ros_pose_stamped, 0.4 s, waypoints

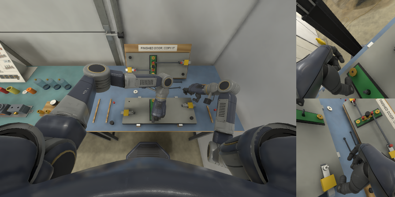R 442 -278 109, 0 0 -100, 71 70 0, 27, tips 16 18 107, 16 76 107, 7 44 74, -10 40 66, -21 39 59. L 323 -43 90, -1 1 -100, 98 -22 -1, 26, tips 16 -18 107, 16 -73 108, 6 -44 74, -10 -40 66, -21 -39 60. Base. Head 0 60. Camera 100 -2 691, 50 0 -87, 0 -100 0
right_pose: {position: {x: 0.4420, y: -0.2783, z: 0.1091}, orientation: {x: 0.384, y: 0.923, z: -0.001, w: 0.000}}
right_gripper: {position: 0.0274}
right_thumb: {thumb_x: 0.0163, thumb_y: 0.0177, thumb_z: 0.1066}
right_index: {index_x: 0.0161, index_y: 0.0764, index_z: 0.1073}
right_middle: {middle_x: 0.0066, middle_y: 0.0437, middle_z: 0.0739}
right_ring: {ring_x: -0.0102, ring_y: 0.0403, ring_z: 0.0660}
right_little: {little_x: -0.0213, little_y: 0.0394, little_z: 0.0594}
left_pose: {position: {x: 0.3225, y: -0.0429, z: 0.0903}, orientation: {x: -0.780, y: -0.626, z: 0.000, w: 0.004}}
left_gripper: {position: 0.0255}
left_thumb: {thumb_x: 0.0158, thumb_y: -0.0179, thumb_z: 0.1071}
left_index: {index_x: 0.0165, index_y: -0.0733, index_z: 0.1076}
left_middle: {middle_x: 0.0064, middle_y: -0.0436, middle_z: 0.0741}
left_ring: {ring_x: -0.0099, ring_y: -0.0400, ring_z: 0.0661}
left_little: {little_x: -0.0210, little_y: -0.0387, little_z: 0.0597}
base: {forward: 0.0000, left: 0.0000, turn_left: 0.000}
head: {pan: 0.001, tilt: 1.049}

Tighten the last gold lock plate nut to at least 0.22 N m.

right_pose: {position: {x: 0.4418, y: -0.2777, z: 0.1093}, orientation: {x: 0.384, y: 0.923, z: -0.002, w: 0.001}}
right_gripper: {position: 0.0272}
right_thumb: {thumb_x: 0.0155, thumb_y: 0.0174, thumb_z: 0.1058}
right_index: {index_x: 0.0157, index_y: 0.0765, index_z: 0.1073}
right_middle: {middle_x: 0.0066, middle_y: 0.0437, middle_z: 0.0740}
right_ring: {ring_x: -0.0102, ring_y: 0.0403, ring_z: 0.0661}
right_little: {little_x: -0.0210, little_y: 0.0395, little_z: 0.0594}
left_pose: {position: {x: 0.3241, y: -0.0426, z: 0.0909}, orientation: {x: -0.464, y: -0.886, z: 0.000, w: 0.001}}
left_gripper: {position: 0.0194}
left_thumb: {thumb_x: 0.0167, thumb_y: -0.0229, thumb_z: 0.1065}
left_index: {index_x: 0.0168, index_y: -0.0704, index_z: 0.1078}
left_middle: {middle_x: 0.0060, middle_y: -0.0437, middle_z: 0.0744}
left_ring: {ring_x: -0.0099, ring_y: -0.0410, ring_z: 0.0660}
left_little: {little_x: -0.0210, little_y: -0.0397, little_z: 0.0597}
base: {forward: 0.0002, left: 0.0001, turn_left: 0.000}
head: {pan: 0.002, tilt: 1.047}
